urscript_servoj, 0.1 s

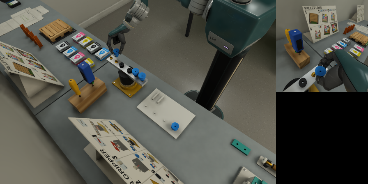R joints 107 86 -105 133 -130 72 -68, 483 -291 184, 34 32 -88, 67 -74 -1, 21, tips 14 28 124, 23 63 125, 6 64 124, -10 43 56, -22 42 51. Torso joints 642. Base. Camera 731 334 765, -28 -50 -82, -83 56 -6
servoj([1.8602, 1.4949, -1.8328, 2.3286, -2.2653, 1.2586, -1.1892])
rq_move(199)
set_thumb([0.014, 0.028, 0.124])
set_index([0.023, 0.063, 0.125])
set_middle([0.006, 0.064, 0.124])
set_ring([-0.010, 0.043, 0.056])
set_little([-0.022, 0.042, 0.051])
set_torso([0.642])
set_base([0.000, 0.000, 0.0000])

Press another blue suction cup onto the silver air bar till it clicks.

servoj([1.8582, 1.4894, -1.8338, 2.3268, -2.2679, 1.2585, -1.1846])
rq_move(239)
set_thumb([0.016, 0.055, 0.114])
set_index([0.021, 0.049, 0.120])
set_middle([0.005, 0.052, 0.119])
set_base([0.000, 0.000, -0.0001])
